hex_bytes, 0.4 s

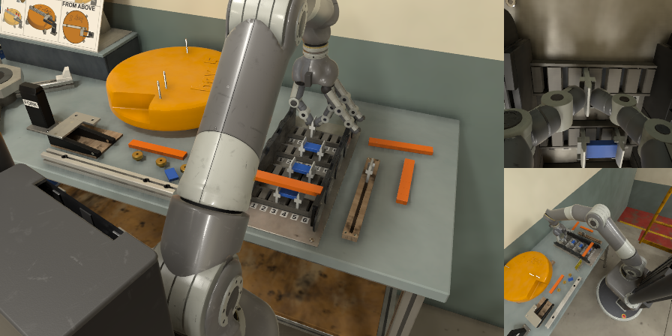R 163 603 956, 7 100 -3, 92 -8 -38, 2, tips 0 -14 176, 30 113 166, 0 11 178, -30 114 166. Base. Camera 672, 0 63 78, 100 0 0

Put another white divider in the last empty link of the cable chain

8047F7855800800800FE08007D580D8007C483C80083C8178007CE82F800800800
